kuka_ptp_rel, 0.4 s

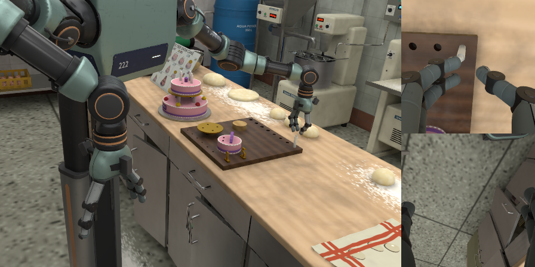R joints -28 119 130 -88 51 137, 359 -359 267, 0 0 -100, 0 100 0, 126, tips 0 -75 146, 12 74 147, -12 74 147. L joints 14 54 55 52 -83 122, 412 663 109, 0 0 -100, 87 -50 0, 18, tips 0 18 145, 12 -17 147, -12 -17 147. Torso joints 928. Base. Camera 814 -802 727, -47 78 -41, 84 54 6

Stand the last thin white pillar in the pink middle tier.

R: PTP_REL {A1 0.04, A2 -0.08, A3 0.02, A4 -0.04, A5 0.07, A6 0.01}
L: PTP_REL {A1 1.65, A2 -1.76, A3 -5.13, A4 -1.76, A5 3.07, A6 -2.72}
L: GRIP(18.0)
